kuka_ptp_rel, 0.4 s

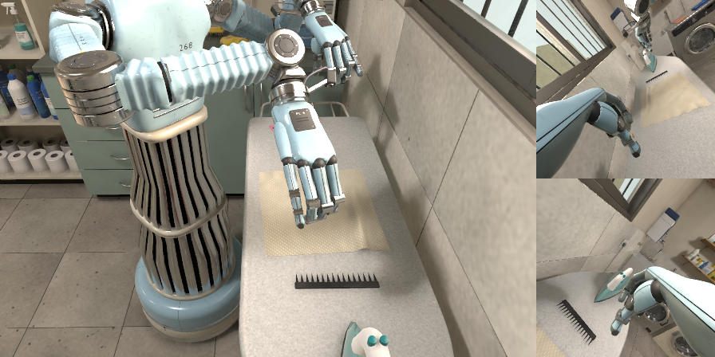R joints 89 42 -70 93 -136 98 -86, 638 -96 1088, 1 -1 -100, 86 -50 2, 45, tips 19 46 128, 25 107 127, 6 108 127, -11 127 123, -33 150 105. L joints -6 55 41 143 79 -85 9, 362 291 1084, 3 -1 -100, -93 37 -3, 45, tips 19 -46 128, 25 -107 127, 7 -107 127, -11 -127 123, -37 -164 95. Torso joints 424. Camera 898 -482 1520, -53 55 -65, 72 69 1

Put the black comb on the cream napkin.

R: PTP_REL {A1 -3.69, A2 -13.40, A3 -6.40, A4 -20.61, A5 -5.70, A6 -4.96, A7 6.88}
R: SET_little({little_x 0.5, little_y -2.7, little_z 1.1})
L: PTP_REL {A1 -15.99, A2 -16.73, A3 0.37, A4 0.16, A5 0.49, A6 6.02, A7 -26.10}
L: GRIP(44.8)
